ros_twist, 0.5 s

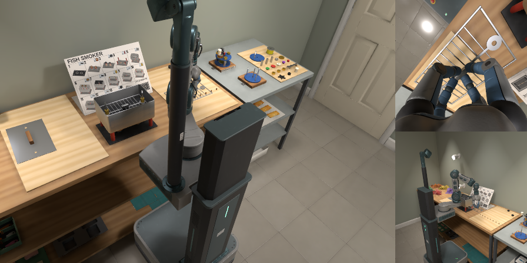R 367 -254 161, 0 0 -100, 100 -5 0, 6, tips 0 -12 157, 25 0 156, 0 13 157, -24 0 156. Base. Camera -591 599 1063, 52 -52 -68, -64 -76 9

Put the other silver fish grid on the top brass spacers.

twist: {linear: {x: 0.040, y: 0.146, z: 0.122}, angular: {x: 0.01, y: -0.01, z: -0.02}}
gripper: {position: 0.000}
thumb: {thumb_x: 0.000, thumb_y: 0.000, thumb_z: 0.000}
index: {index_x: 0.000, index_y: 0.000, index_z: 0.000}
middle: {middle_x: 0.000, middle_y: 0.000, middle_z: 0.000}
ring: {ring_x: 0.000, ring_y: 0.000, ring_z: 0.000}
cmd_vel: {linear: {x: 0.000, y: 0.000}, angular: {z: 0.000}}
